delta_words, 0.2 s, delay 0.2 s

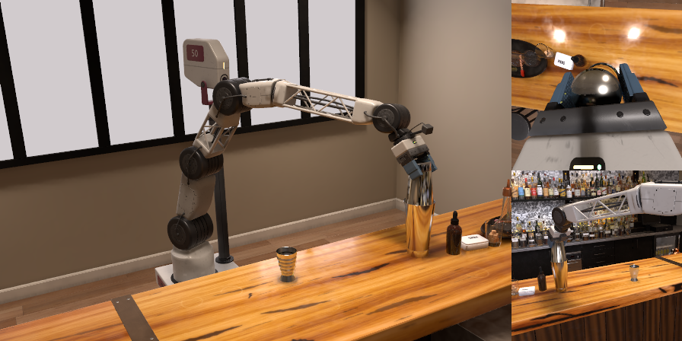R 476 450 1518, 40 79 -46, -76 0 -65, 67. Camera 719, -1 27 96, 100 5 0

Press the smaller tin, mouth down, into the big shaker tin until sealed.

R down 33 near 1 close 10
